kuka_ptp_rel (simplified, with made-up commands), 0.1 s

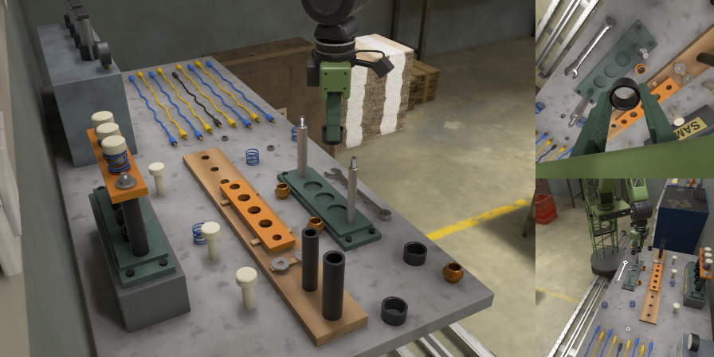R joints 7 38 101 0 41 -24, 848 -102 189, 0 1 -100, -27 96 1, 38. Torso joints 688. Base. Camera 660 679 600, 32 -79 -53, -94 -35 -4

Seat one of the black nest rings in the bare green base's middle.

PTP_REL {A1 0.42, A2 1.47, A3 -0.31, A4 -0.75, A5 -1.12, A6 2.50}
GRIP(29.3)
